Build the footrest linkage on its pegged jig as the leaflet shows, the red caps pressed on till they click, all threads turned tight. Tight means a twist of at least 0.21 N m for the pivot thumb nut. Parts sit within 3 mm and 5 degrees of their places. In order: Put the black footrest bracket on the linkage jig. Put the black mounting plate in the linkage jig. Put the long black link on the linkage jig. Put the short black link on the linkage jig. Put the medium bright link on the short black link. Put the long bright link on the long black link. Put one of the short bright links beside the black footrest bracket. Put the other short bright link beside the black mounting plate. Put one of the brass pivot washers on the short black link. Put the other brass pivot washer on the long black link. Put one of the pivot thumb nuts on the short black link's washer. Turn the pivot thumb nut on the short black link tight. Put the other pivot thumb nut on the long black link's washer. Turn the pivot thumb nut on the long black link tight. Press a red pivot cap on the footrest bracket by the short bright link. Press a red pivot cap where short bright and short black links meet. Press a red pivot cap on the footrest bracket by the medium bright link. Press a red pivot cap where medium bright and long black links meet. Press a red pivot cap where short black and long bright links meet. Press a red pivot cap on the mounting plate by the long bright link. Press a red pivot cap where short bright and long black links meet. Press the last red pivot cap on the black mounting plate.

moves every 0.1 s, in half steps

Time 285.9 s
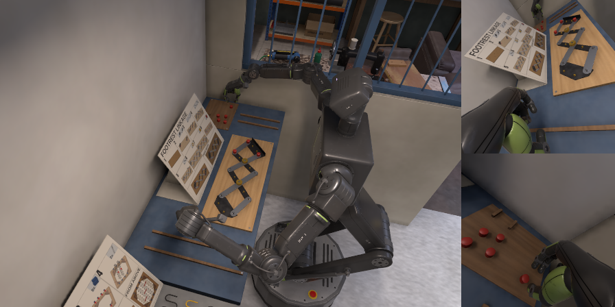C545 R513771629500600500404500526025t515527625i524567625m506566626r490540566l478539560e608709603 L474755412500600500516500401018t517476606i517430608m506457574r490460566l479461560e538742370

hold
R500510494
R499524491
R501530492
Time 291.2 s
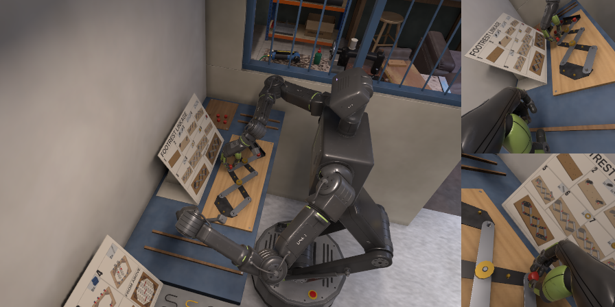C545 R509772506500600500400500491010t515534624i524559625m506559626r490543556l478542551e560716580 L474755412500600500516500401018t517476606i517430608m506457574r490460566l479461560e538741370

hold
R502498505
hold
hold
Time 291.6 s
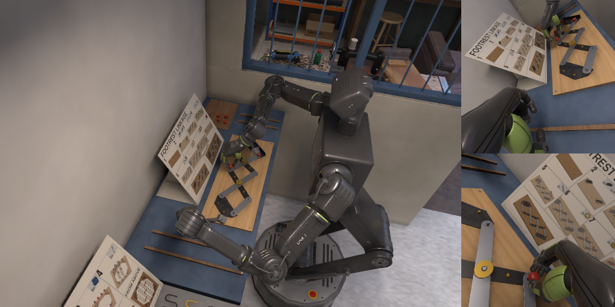C545 R509772506500600500400500491010t515534624i524559625m506559626r490543556l478542551e561716580 L474755412500600500516500401018t517476606i517430608m506457574r490460566l479461560e538741370

hold
R501500503i498493497m499492496
R501504504
R501506504
R501506503
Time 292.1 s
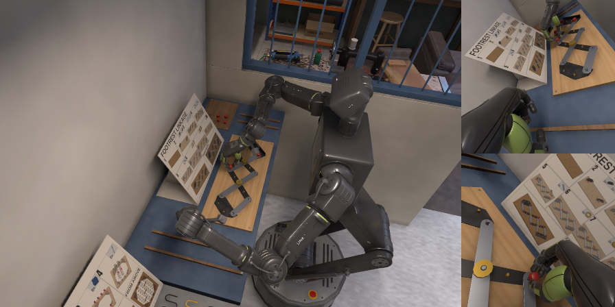C545 R509773507500600500400500491010t515534624i524559625m506558625r490543556l478542551e561716580 L474755412500600500516500401018t517476606i517430608m506457574r490460566l479461560e538741370

R503506503
R504506501
R502506501
R502508501
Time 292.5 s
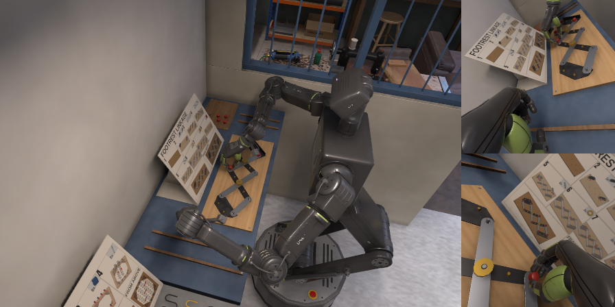C545 R509774507500600500400500491010t515534624i524559625m506558625r490543556l478542551e561717580 L474755412500600500516500401018t517476606i517430608m506457574r490460566l479461560e538741370

hold
hold
Ri499494498m500494497
hold
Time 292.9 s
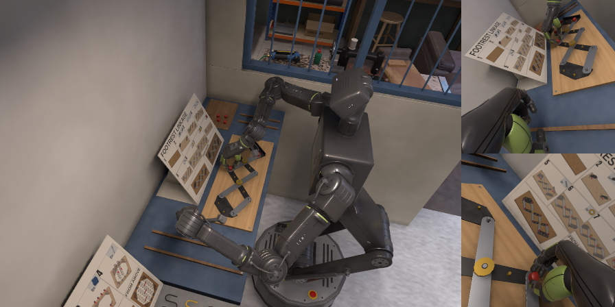C545 R509775507500600500400500491010t515534624i524559625m506558625r490543556l478542551e561718580 L474755412500600500516500401018t517476606i517430608m506457574r490460566l479461560e538741370

hold
hold
R501500503t501519493i498491497m500491496
Rt502522491i498489496m500489495
Rt502523491
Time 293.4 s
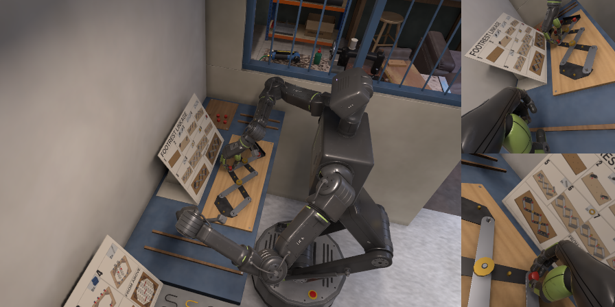C545 R509775507500600500400500491009t515535624i524559625m506558625r490543556l478542551e561718580 L474755412500600500516500401018t517476606i517430608m506457574r490460566l479461560e538741370

R501502503t502522492
hold
R502502501
R502504501
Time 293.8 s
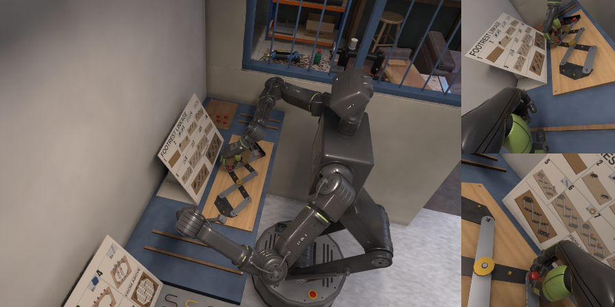C545 R509776507500600500400500491009t515535624i524559625m506558625r490543556l478542551e561718580 L475755412500600500516500401018t517476606i517430608m506457574r490460566l479461560e538741370

R501506503
R503506503
R504506501
R504508501
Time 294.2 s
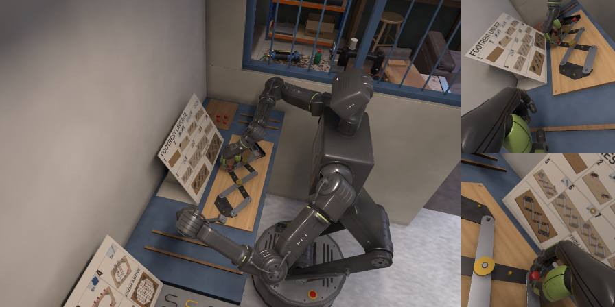C545 R509776507500600500400500491008t515535624i524558625m506557625r490543556l478542551e561718580 L475755412500600500516500401018t517476606i517430608m506457574r490460566l479461560e538741370

R503510503
R503512503
R501512503
R501514503
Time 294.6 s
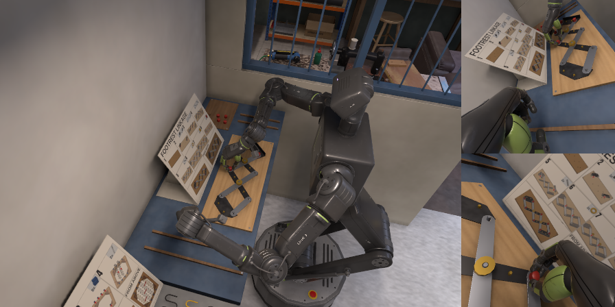C545 R509777507499600500400499491008t515535624i524558625m506557625r490543556l478542551e561719580 L475755412500600500516500401018t517476606i517430608m506457574r490460566l479461560e538741371

R501498503500500500500
hold
R501500503
Rm500491496
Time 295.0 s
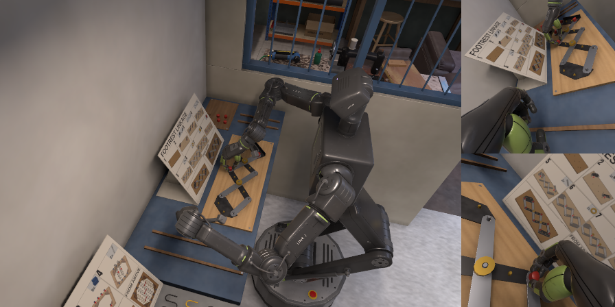C545 R509777507500600500400500491008t515534624i524558625m506557625r490543556l478542551e561719580 L474755412500600500516500401018t517476606i517430608m506457574r490460566l479461560e538741371

hold
hold
R502496501501502498500
R502490501
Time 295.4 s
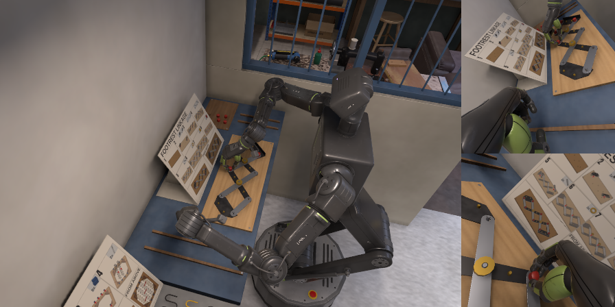C545 R509776507501600501400501492009t515535624i525558625m507558625r490543556l478542551e561719580 L474755412500600500516500401018t517476606i517430608m506457574r490460566l479461560e538741370

R502488501500500500500
hold
R501490503
hold
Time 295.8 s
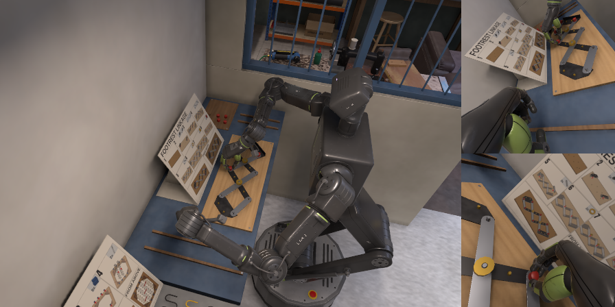C545 R509775507501600501400501492009t515535624i525559625m507558626r490543556l478542551e561718580 L474755412500600500516500401018t517476606i517430608m506457574r490460566l479461560e538741370

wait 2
R501496503t500511497i498494498m499495498
Rt500501500i500499500m500499500
Rt500498500i500502500m500502500
R501492503t500497500i500504500m500504500
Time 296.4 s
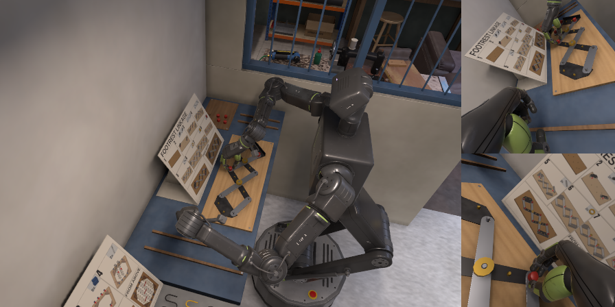C545 R509775507500600501400500492012t515532625i525560625m507559626r490543556l478542551e561718580 L474755412500600500516500401018t517476606i517430608m506457574r490460566l479461560e538741370

R504482501t500494499i500507499m500509499r500499502l500499501
R504470501i499506500m500507499r500498506l501497503
R503446510t500497500i499503501r500499504l501498505
R502432524r500499503
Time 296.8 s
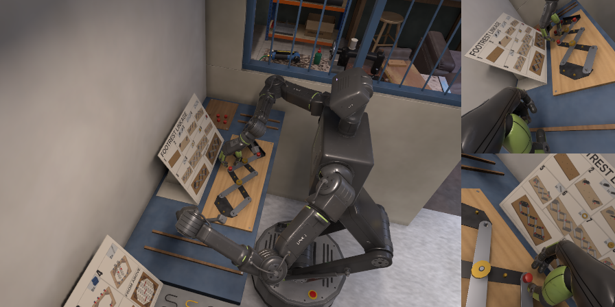C545 R509769508500600501400500492025t515527624i524567625m507567625r490541560l479539554e561715581 L474755412500600500516500401018t517476606i517430608m506457574r490460566l479461560e538741370

R503452558r500499505l500500502e542464542
R504482592l500500502
R507496608r500500504
R508498609l500500502
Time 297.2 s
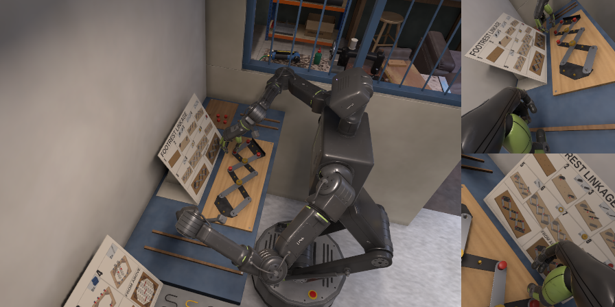C545 R510762525500600501400500492025t515527625i524566626m507567625r490540565l478539557e575710592 L474755412500600500516500401018t517476606i517430608m506457574r490460566l479461560e538741370

R500498608
R492498607l500500502
R486500607
R482500606l501500501e551490518
